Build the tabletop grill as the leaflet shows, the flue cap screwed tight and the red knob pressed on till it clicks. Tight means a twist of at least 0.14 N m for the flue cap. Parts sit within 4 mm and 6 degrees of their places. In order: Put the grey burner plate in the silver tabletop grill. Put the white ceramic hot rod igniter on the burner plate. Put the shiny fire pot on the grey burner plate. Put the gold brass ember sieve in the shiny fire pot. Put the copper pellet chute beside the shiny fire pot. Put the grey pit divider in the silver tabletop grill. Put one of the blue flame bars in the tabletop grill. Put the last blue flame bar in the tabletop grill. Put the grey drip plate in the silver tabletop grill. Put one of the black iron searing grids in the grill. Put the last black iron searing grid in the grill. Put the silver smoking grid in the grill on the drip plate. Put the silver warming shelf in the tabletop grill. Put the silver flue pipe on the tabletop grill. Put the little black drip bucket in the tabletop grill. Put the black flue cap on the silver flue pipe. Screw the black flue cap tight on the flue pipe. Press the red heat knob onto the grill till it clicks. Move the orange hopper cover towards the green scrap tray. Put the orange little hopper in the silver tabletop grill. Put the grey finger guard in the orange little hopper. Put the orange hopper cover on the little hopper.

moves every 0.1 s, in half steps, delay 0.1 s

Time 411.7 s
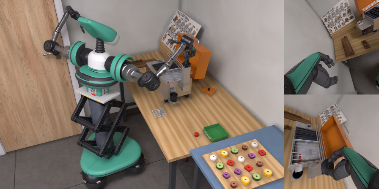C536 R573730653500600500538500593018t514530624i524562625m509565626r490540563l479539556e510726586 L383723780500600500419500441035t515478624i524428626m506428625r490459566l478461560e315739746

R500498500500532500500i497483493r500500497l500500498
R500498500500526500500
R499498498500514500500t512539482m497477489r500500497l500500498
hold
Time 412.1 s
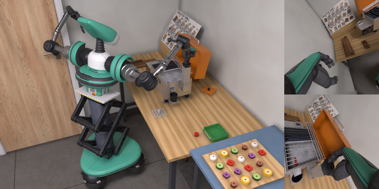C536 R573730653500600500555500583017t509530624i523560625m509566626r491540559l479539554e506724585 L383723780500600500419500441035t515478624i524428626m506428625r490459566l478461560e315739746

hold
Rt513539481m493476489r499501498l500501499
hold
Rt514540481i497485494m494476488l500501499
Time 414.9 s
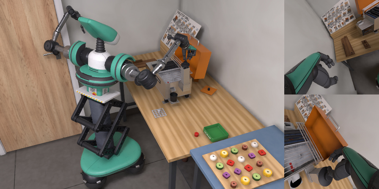C536 R574729656500600500565500576021t516535620i524571625m507572625r490540566l479539559e506722585 L384723781500600500419500441035t515478624i524428626m506428625r490459566l478461560e315739746

R492508480498496501500t498457502
R491510478498474501500t498457502
R491510478498450501500t498457502
R491510478500436500500
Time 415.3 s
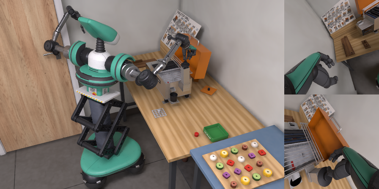C536 R574729656500600500551500586022t518535621i524571625m507572625r490540566l479539559e509724586 L383723781500600500419500441035t515478624i524428626m506428625r490459566l478461560e315739746

R494510476500438500500t497458502
R498512474500460500500t497459501
Rt496460501
Rt495461501
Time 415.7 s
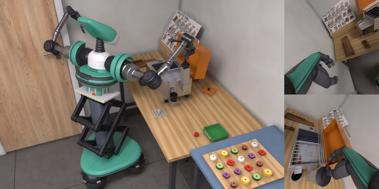C536 R573728656500600500524500597022t519535622i524571625m507572625r490540566l479539559e514727589 L383723782500600500419500441035t515478624i524428626m506428625r490459566l478461560e315739746

Rt495461502
Rt495470503i500497500m500497500
Rt496483504i500495500m500495500
Rt496487504i500495500
Rt496489504i500494500m500495500
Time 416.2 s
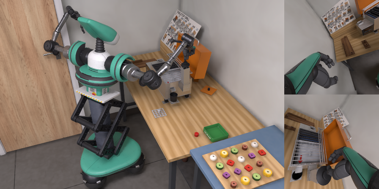C536 R573729655500600500524500597013t519540620i524568626m507568625r490540566l479539559e513727589 L383723781500600500419500441035t515478624i524428626m506428625r490459566l478461560e315739746

Rt496489505i500494500m500495500
Rt496489505i500494500m500495500
R503508489t495489505i500494500m500495500
Rt495491505i500494500m500495500
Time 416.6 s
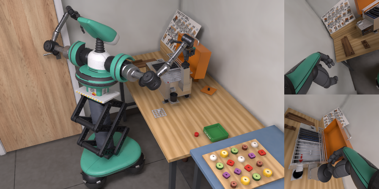C536 R573729654500600500524500597002t520545620i524561626m507563625r490540566l479539559e513727588 L383723781500600500419500441035t515478624i524428626m506428625r490459566l478461560e315739746

Rt496491505i500494500m500495500
Rt496492504i500493500m500495500
Rt496494503i499493499m500495500
Rt496495503m500495500
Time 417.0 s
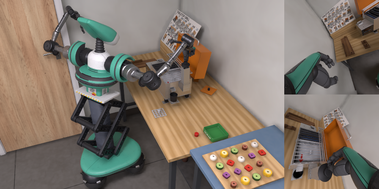C536 R572729654500600500524500597000t519547621i525557627m507557625r490540566l479539559e513727588 L383723781500600500419500441035t515478624i524428626m506428625r490459566l478461560e315739746

Rm500495500
Rt497495502i498493498m499498499
Rt499507497i497487496m499492496r500501498l500501499
R505508493498512501500t500520489i495480492m498486492r500500497l500500497
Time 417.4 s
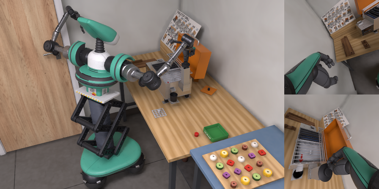C536 R572729654500600500524500597000t518548622i525556627m506553626r490540566l479539559e513727589 L383723781500600500419500441035t515478624i524428626m506428625r490459566l478461560e315739746

R503508494498524501500t502528482i493476488m498482489r500500497l501500497
R503506496500532500500t502527483i492477489m498486491r500500497l501501497
R501502497500532500500r500500497l501501498
R500500496500532500500i492480491r500500497l500500498
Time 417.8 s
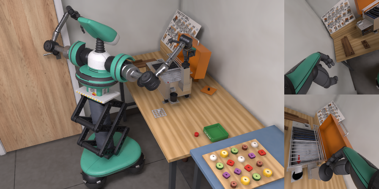C536 R573730654500600499540501591000t517552620i525550625m506546622r490540562l479540556e510726587 L383723780500600500419500441035t515478624i524428626m506428625r490459566l478461560e315739746

R500500496500530500500r500500497l500500498
R498500496500520500500l500500498
Rr500501497l500501498
R497500495500502500500i492479490l500501498
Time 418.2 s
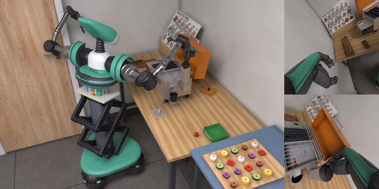C536 R573730654500600499555501583000t516552620i525550626m506546622r490540559l479540553e507724585 L383723780500600500419500441035t515478624i524428626m506428625r490459566l478461560e315739746

hold
Rt503524485i492480490m499489494r499501499
Rt502513492i495489495m500497498r499500501l500500501
Rt499489501i498505499m501513502r500499504l500499503
R498500496t499473505i500518501m501520503r500499508l501498507
Rt499471505i499519500
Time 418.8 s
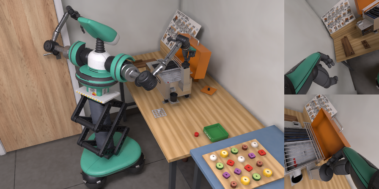C536 R573730653500600499556501583000t516552620i525552626m506548621r490541558l478540553e507724585 L383723780500600500419500441035t515478624i524428626m506428625r490459566l478461560e315739746

Rt498470506i500516500m500518504l500500504
Rt498469505i499507499m500509501r500500502l500500502
Rt498467505
Rt499464505r500500501
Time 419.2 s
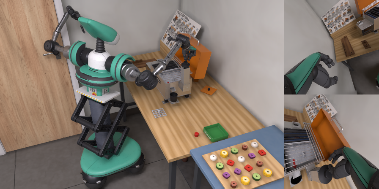C536 R574729655500600500556500583012t516543620i524571626m506569625r490540565l479539559e507724585 L384723781500600500419500441035t515478624i524428626m506428625r490459566l478461560e315739746

Rt499461504
Rt499457504
Rt499455503
Rt499455503
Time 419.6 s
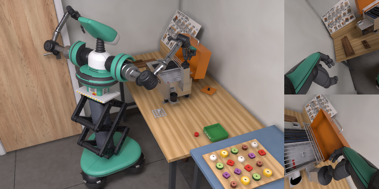C536 R574729656500600500555500583018t516538620i524571625m506571625r490540566l479539559e508724586 L384723781500600500419500441035t515478624i524428626m506428625r490459566l478461560e315739746

Rt499456502
R491508478500494500500t501456502
R491508478500462500500
R491508478498432501500
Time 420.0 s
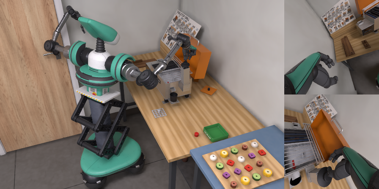C536 R574729656500600500554500584021t516535620i524571625m506571625r490540566l479539560e508724586 L384723781500600500419500441035t515478624i524428626m506428625r490459566l478461560e315739746

R492510477498446501500t500457502
R496510475500476500500t500458502
Rt499460502
Rt500461502
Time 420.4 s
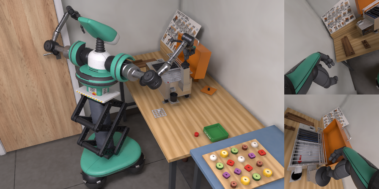C536 R573728656501600500524500597022t518534621i524571625m506571625r490540566l479539560e514727589 L383723782500600500419500441035t515478624i524428626m506428625r490459566l478461560e315739746

Rt500462503
Rt498476504i500496500m500496500
Rt497481504
Rt497486504i500496500m500496500
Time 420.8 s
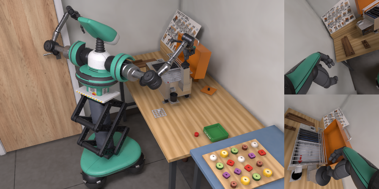C536 R573729655500600500524500597016t518538620i524569625m506569625r490540566l479539560e514727589 L383723781500600500419500441035t515478624i524428626m506428625r490459566l478461560e315739746

Rt497488505i500496500m500496500
Rt497489505i500496500m500496500
Rt497489505i500496500m500496500
Rt497489505i500496500m500496500
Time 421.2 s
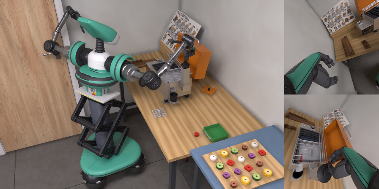C536 R573729654500600500524500597004t518545619i524564625m506564625r490540566l479539560e513727589 L383723781500600500419500441035t515478624i524428626m506428625r490459566l478461560e315739746

Rt497489505i500496500m500496500
Rt497490505i500495500m500496500
Rt497491505i500495500m500495500
Rt497491504i500495500m500495500
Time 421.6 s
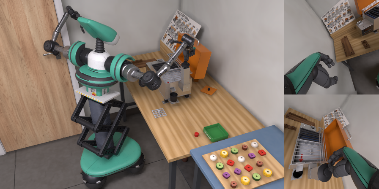C536 R573729654500600500524500597000t517547620i524559625m506559625r490540566l479539560e513727589 L383723781500600500419500441035t515478624i524428626m506428625r490459566l478461560e315739746

R503508494t498493504i500495500m500495500
Rt498494504i500494500m500495500
Ri500493499m500495500
Rt498492502i499496498m500498499
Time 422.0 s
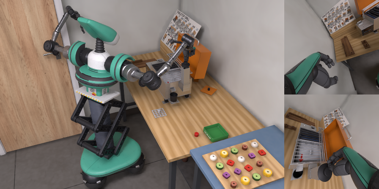C536 R573729654500600500524500597000t517548622i524557626m506555626r490540566l479539560e513727589 L383723781500600500419500441035t515478624i524428626m506428625r490459566l478461560e315739746

Rt499503499i497490497m499493497r500500499l500500499
R503508494498508501500t501516492i496484494m499487493r500500497l500500498
R503506494498520501500t503527484i494478490m498481489l501500497
R502506495500528500500t503528482i494478489m498482489r500500497
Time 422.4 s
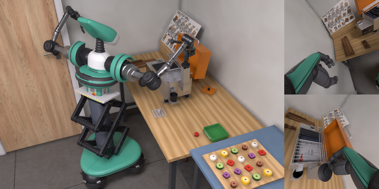C536 R573729654500600500526500597000t517550622i525554626m507552625r490540565l479539559e513727588 L383723781500600500419500441035t515478624i524428626m506428625r490459566l478461560e315739746

R500504496500532500500i492480490r500500497l501501497
R501502497500532500500r500500497
R501502497500532500500r500500497l500500498
R501502497500526500500t504525484r500501497l500500498
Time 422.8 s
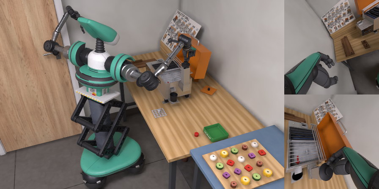C536 R573730653500600499546501589000t516552620i526551625m505548623r490540561l479540555e509725586 L383723780500600500419500441035t515478624i524428626m506428625r490459566l478461560e315739746

R499500498l500500498
Rr500501498l500501498
Rr500501498
Rl500501499
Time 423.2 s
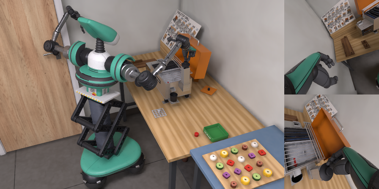C536 R573730653500600499555501583000t516553620i526550625m505548623r490541558l479540552e507724585 L383723780500600500419500441035t515478624i524428626m506428625r490459566l478461560e315739746

R499498503r500501499l500501499
R503494510r499501499l500501499
R506486511r499501499l500501499
R504476507r499501499
R501476502i493484492m499488492
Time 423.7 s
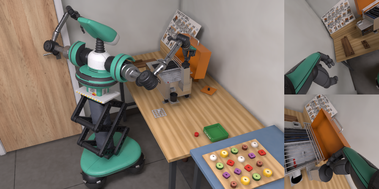C536 R574728655500600499555501583000t516554620i526550625m505545622r490542556l478542551e509723587 L383723780500600500419500441035t515478624i524428626m506428625r490459566l478461560e315739746

Rt504521486m499493495
Rm499493497
Rm499494497
R500498500
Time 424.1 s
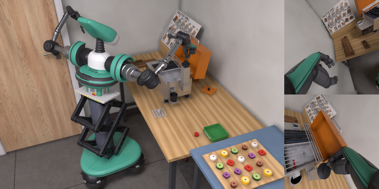C536 R574726655500600499555501583000t516556619i525548624m505541619r489543556l478542551e510723587 L383723780500600500419500441035t515478624i524428626m506428625r490459566l478461560e315739746

Ri494485492m499494496
hold
R499500498500496500500t503515491i495489495m500498499r500500501l500500501
R496502493502488499500t500489503i500508501m502519506r500500503
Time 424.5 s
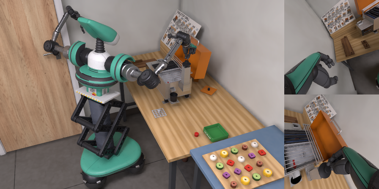C536 R574725655500600499555501583000t516556619i524548624m505541619r489543556l478542551e510723587 L383723780500600500419500441035t515478624i524428626m506428625r490459566l478461560e315739746

R494502489503482501500t500462508i502532503m503540508r501498508l501498504
R494502489501480502500t499446506i502540501m502550507r500499506l501497507
R496502493500484500500t499448507l501498506
R498500496t499470499i498519498m499523500r500500502
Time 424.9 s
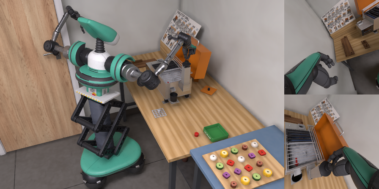C536 R573726653500600500546500589025t516532625i525574627m507569625r490541562l478540555e510724587 L383723780500600500419500441035t515478624i524428626m506428625r490459566l478461560e315739746

R499500498500498500500i499507499r500500502l500500502
hold
Rt500498500r500500502
R500498500r500499501
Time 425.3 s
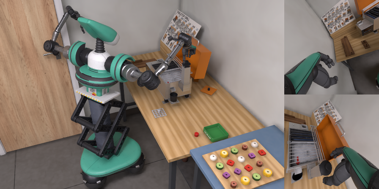C536 R573726653500600500543500590076t515502624i524592625m506592625r490541565l478539559e510725587 L383723780500600500419500441035t515478624i524428626m506428625r490459566l478461560e315739746

hold
hold
R500500500
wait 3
R501512502
R501526502500498500500
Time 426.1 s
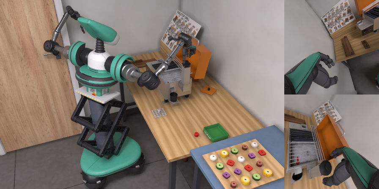C536 R573726653500600500543500590076t515501624i524592625m506592625r490540566l478539559e510725587 L383723780500600500419500441035t515478624i524428626m506428625r490459566l478461560e315739746

R503530501
R503526501
R501522502
R500518500
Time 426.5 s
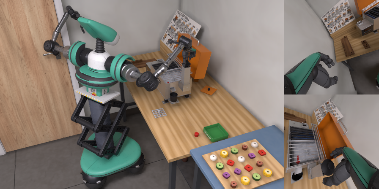C536 R573732653500600500542500591076t515501624i524592625m506592625r490540566l478539559e509726586 L383723780500600500419500441035t515478624i524428626m506428625r490459566l478461560e315739746

R500510500
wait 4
Rt500505500i500495500m500495500
hold
Rt500505500i500495500m500495500
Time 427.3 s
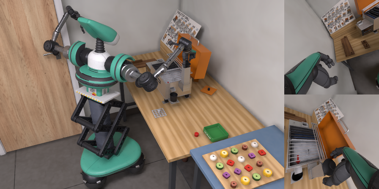C536 R573734653500600500542500591072t515503624i524590625m506590625r490540566l478539559e508726585 L383723780500600500419500441035t515478624i524428626m506428625r490459566l478461560e315739746

Rt500505500i500495500m500495500
Rt500505500i500495500m500495500
Ri500495500m500495500
Rt500504500i500495500m500495500
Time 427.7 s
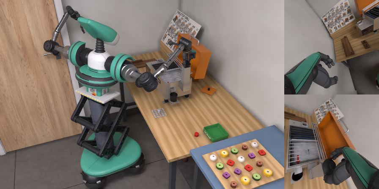C536 R573734653500600500542500591059t515509624i524583625m506583625r490540566l478539559e508726585 L383723780500600500419500441035t515478624i524428626m506428625r490459566l478461560e315739746

Rt500504500i500495500m500495500
Rt500499500i500495500m500495500
Rt500499500i500495500m500499500
Rt500507500i500498500m500497499
Rt501521498i499494499m500493498r500500498l501501498
Rt502532494i499488498m500487496r500500497
Rt502533493i499485497m500485496l501501497
